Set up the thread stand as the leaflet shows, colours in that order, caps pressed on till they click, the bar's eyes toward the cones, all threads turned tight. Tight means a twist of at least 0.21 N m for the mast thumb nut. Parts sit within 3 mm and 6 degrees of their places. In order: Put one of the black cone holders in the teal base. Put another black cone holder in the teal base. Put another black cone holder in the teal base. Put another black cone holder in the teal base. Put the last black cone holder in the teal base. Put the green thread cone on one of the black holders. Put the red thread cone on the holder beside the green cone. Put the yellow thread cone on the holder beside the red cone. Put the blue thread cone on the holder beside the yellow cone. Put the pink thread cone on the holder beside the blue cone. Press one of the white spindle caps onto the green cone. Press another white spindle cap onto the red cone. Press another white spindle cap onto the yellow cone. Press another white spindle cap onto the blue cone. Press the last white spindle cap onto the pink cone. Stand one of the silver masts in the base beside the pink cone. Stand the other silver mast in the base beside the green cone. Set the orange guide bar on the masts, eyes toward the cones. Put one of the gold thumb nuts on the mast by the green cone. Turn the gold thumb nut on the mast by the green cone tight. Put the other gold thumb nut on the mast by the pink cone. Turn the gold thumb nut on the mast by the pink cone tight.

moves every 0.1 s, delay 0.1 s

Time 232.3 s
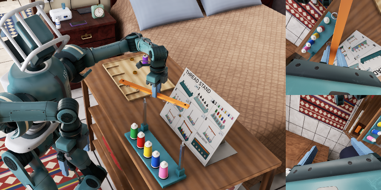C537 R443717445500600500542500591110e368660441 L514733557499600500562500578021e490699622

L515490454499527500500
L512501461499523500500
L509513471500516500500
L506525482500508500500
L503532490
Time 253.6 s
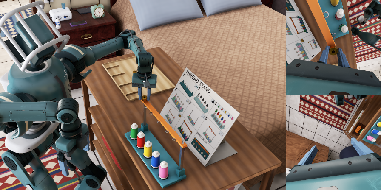C537 R443716445500600500542500591110e368660441 L500750575501600500401501511027e479708647

hold
L500500500500512500500
L500500500500529500500
L500500500500543500500
L500500500500550500500
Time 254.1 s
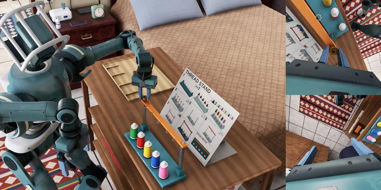C537 R443716445500600500542500591110e368660441 L500750575501600500418501557027e479709647

L500500500500553500500
L500500500500555500500e500499499
L500500500500555500500
L500500500500554500500
L500500500500554500500
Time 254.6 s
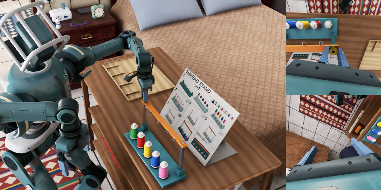C537 R443716445500600500542500591110e368660441 L500750575501600499496501600027e479710647

L500500500501554500500
L500500500501555500500e500500501
L500500501500555500500
L500500501500554500500
L500500500501554500500
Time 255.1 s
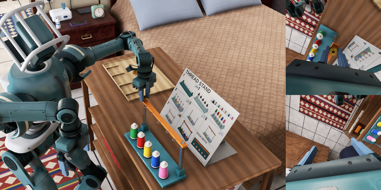C537 R443716445500600500542500591110e368660441 L500750575500600499584500554027e479710647

L500500500501554500500e501498498
L500500500501554500500
L500500501500554500500
L500500501500555500500
L500500500501555500500
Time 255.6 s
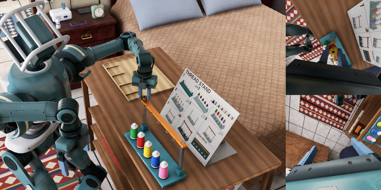C537 R443716445500600500542500591110e368660441 L500750575500600499589500455027e479711647

L500500500501554500500e501500499
L500500500500554500500
L500500501500554500500
L500500500500555499500
L500500500500555500500e500499499
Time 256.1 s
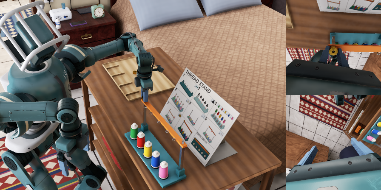C537 R443716445500600500542500591110e368660441 L500750575500600499507499400027e479712647

L500500500501554500500
L500500500500554500500
L500500501500552500500
L500500501500547500500
L500500500500533500500
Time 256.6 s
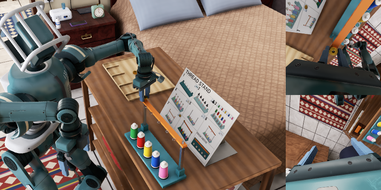C537 R443716445500600500542500591110e368660441 L500751575500600499417500444027e480713647

L500500500500514500500e500497499
hold
hold
L500500500500497500510
L500500500500482500509
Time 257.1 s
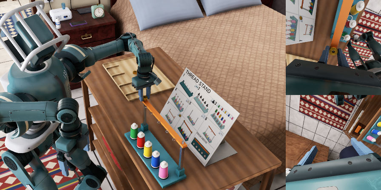C537 R443716445500600500542500591110e368660441 L500751575500600499415500448032e480712647

L500500500500464500500
L500500500500453500500
L500500500500448500500
L500500500500447500500e499497501
L500500500500446500500
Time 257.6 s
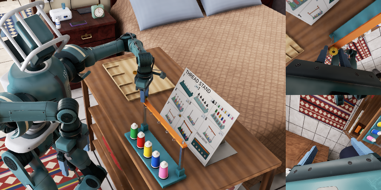C537 R443716445500600500542500591110e368660441 L500751575500600499484499401036e479712647

L500500500500445500500
L500500500500446500500
L500500500500446500500e500497499
L500500500500446500500
L500500500500446500500
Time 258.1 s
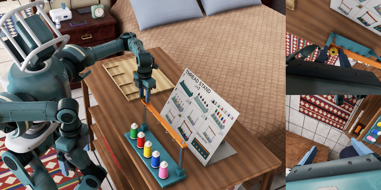C537 R443716445500600500542500591110e368660441 L500751575500600499577499436036e479711647

L500500500500446500500
L500500500500445500500e500498499
L500500500500445500500
L500500500500446500500
L500500500500446500500e500496499
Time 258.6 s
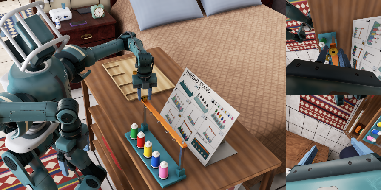C537 R443716445500600500542500591110e368660441 L500751575500600500594500534036e479711647

L500500500500446500500
L500500500499446500500
L500500500499446500500
L500500500500446500500
L500500500500446500500e500496499
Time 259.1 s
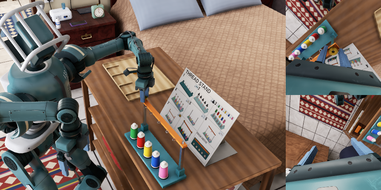C537 R443716445500600500542500591110e368660441 L500751575501600499520500598036e479710647

L500500500500445500500
L500500500500445500500
L500500500500446500500
L500500500500446500500
L500500500500447500500e499498502
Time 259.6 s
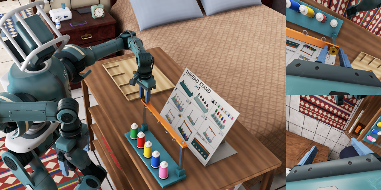C537 R443717445500600500542500591110e368660441 L500751575500600500419500559036e479709647

L500500500500450500500
L500500500500457500500
L500500500500475500500
L500500500500492499500
hold
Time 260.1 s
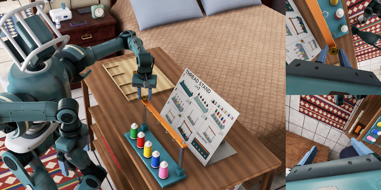C537 R443716445500600500542500591110e368660441 L500751575501600500401501512036e479709647

L500500500500500500464
hold
hold
hold
L500500500500503500500
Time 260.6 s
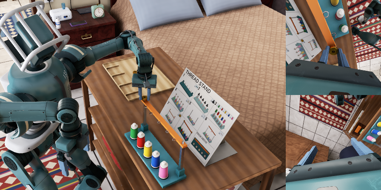C537 R443716445500600500542500591110e368660441 L500751575501600500401501512027e479709647

L500500500500518500500
L500500500500536500500e499497501
L500500500500547500500
L500500500500552500500
L500500500500554501500
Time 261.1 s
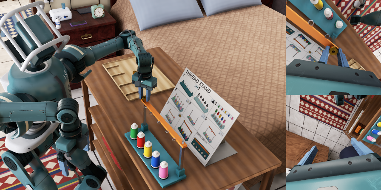C537 R443716445500600500542500591110e368660441 L500751575501600500430501571027e479709647

L500500500500554501500
L499500500500554500500
L499500500501554500500
L500500500501555500500e500497500
L500500501501555501500
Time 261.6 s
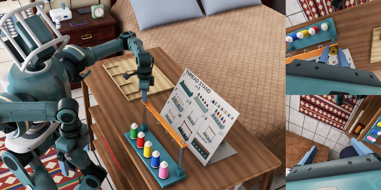C537 R443716445500600500542500591110e368660441 L500751575501600499535501593027e479710647

L500500501501554500500
L500500501501554500500
L500500500501554500500
L500500500501554500500
L500500501501555500500
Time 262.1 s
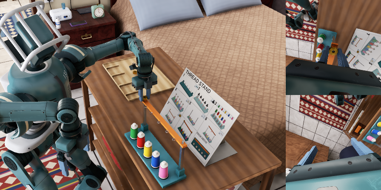C537 R443716445500600500542500591110e368660441 L500751575500600499596500528027e479711647

L500500501500555500500e500499499
L500500500500554500500
L500500500500554500500
L500500500500555500500
L500500500500554500500e500500500
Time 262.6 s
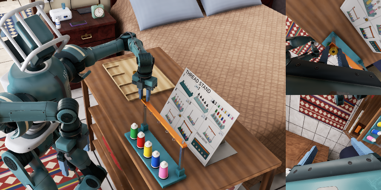C537 R443716445500600500542500591110e368660441 L500751575500600500573500431027e479712647

L500500500500554500500
L500500500500554500500
L500500500500555500500
L500500500500555500500e500499499
L500500500500554500500
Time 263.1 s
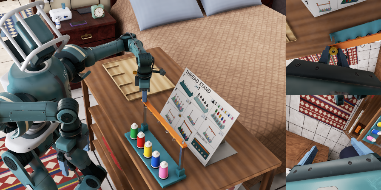C537 R443717445500600500542500591110e368660441 L500751575500600500478500403027e480712647

L500500500500553500500
L500500500500550500500
L500500500501543500500
L500500500501526500500
hold
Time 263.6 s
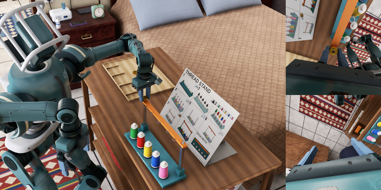C537 R443716445500600500542500591110e368660441 L500751575500600500414500449027e480713646

L500500501500501500500
hold
hold
L500500500501481500510e500496499
L500500500500462500509
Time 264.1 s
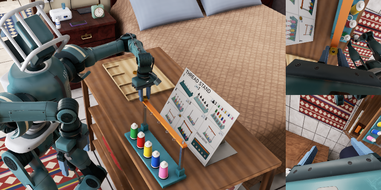C537 R443717445500600500542500591110e368660441 L500751575500600500420500440027e480712647

L500500500500453500500
L500500500500448500500
L500500500500446500500
L500500500500446500500e500497499
L500500500500446500500
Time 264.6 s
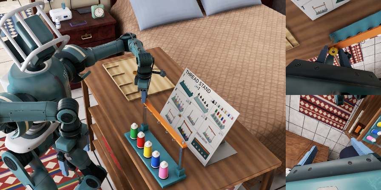C537 R443716445500600500542500591110e368660441 L500751575500600500505500400036e479712647

L500500500500446500500
L500500500500446500500
L500500500500446500500e499497501
L500500500500445500500
L500500500500445500500
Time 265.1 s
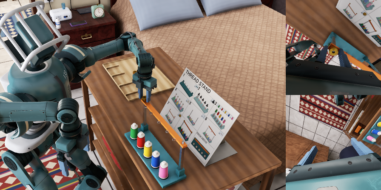C537 R443717445500600500542500591110e368660441 L500751575500600500588500453036e479711647

L500500500500446500500
L500500500500446500500
L500500500500446500500e500497499
L500500500500446500500
L500499500500446500500
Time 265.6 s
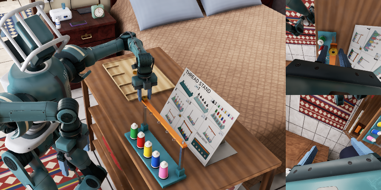C537 R443716445500600500542500591110e368660441 L500751575500600500586500552036e479710647

L500500500500446500500
L500501500500445500500e499495501
L500500500500445500500
L500499500500446500500
L500500500499446500500
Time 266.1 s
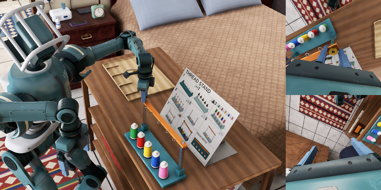C537 R443716445500600500542500591110e368660441 L500751575500600500499500600036e479709647

L500500500500446499500
L500500500500446500500
L500500500500446500500e500496499
L500500500500446500500
L500500500500450500500
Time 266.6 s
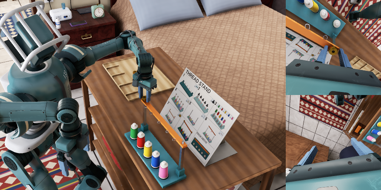C537 R443716445500600500542500591110e368660441 L500751575500600500414500550036e479709647

L500501500500457500500
L500500500500475499500
L500500500500492499500
hold
L500500500500500500464
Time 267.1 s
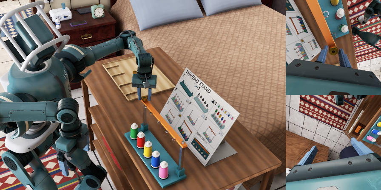C537 R443716445500600500542500591110e368660441 L500751575501600500401501512036e479709647

hold
hold
hold
L500500500500503500500
L500500500500519500500
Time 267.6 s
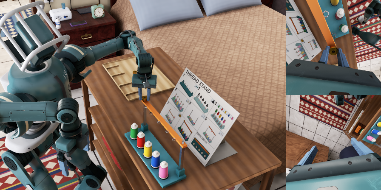C537 R443716445500600500542500591110e368660441 L500751575501600500401501513026e479709647

L500500500500536501500
L500500500500546501500
L499500500500552500500e499498501
L499500500500554500500
L500500500500554501500
